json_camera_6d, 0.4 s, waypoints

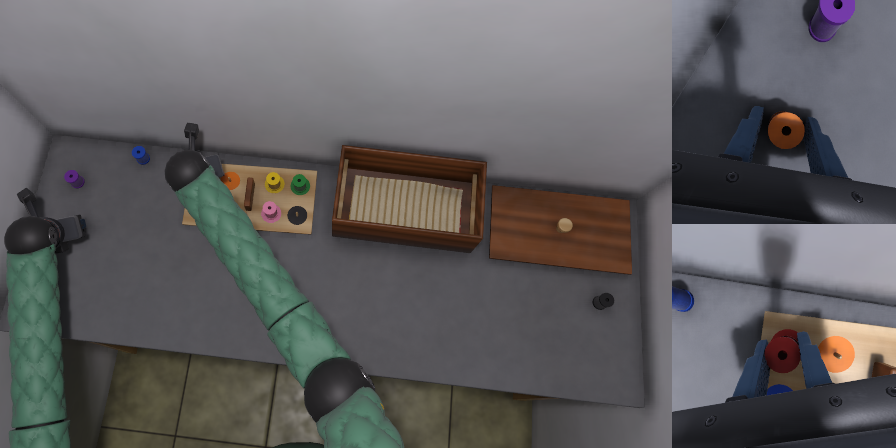R -306 -121 1332, -12 -11 99, 96 -25 9, 29. L -599 5 1324, -10 -11 99, 98 -21 7, 44. Camera 1288, 1 -30 -95
{"right": {"position": [-0.306, -0.121, 1.332], "rotation": [-0.240, -0.961, -0.138, 0.963, -0.253, 0.088], "gripper": 0.029}, "left": {"position": [-0.599, 0.005, 1.324], "rotation": [-0.199, -0.971, -0.130, 0.975, -0.209, 0.073], "gripper": 0.044}}

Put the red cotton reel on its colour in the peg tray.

{"right": {"position": [-0.307, -0.118, 1.342], "rotation": [-0.240, -0.961, -0.139, 0.963, -0.253, 0.088], "gripper": 0.026}, "left": {"position": [-0.599, 0.005, 1.324], "rotation": [-0.199, -0.971, -0.130, 0.975, -0.209, 0.073], "gripper": 0.044}}
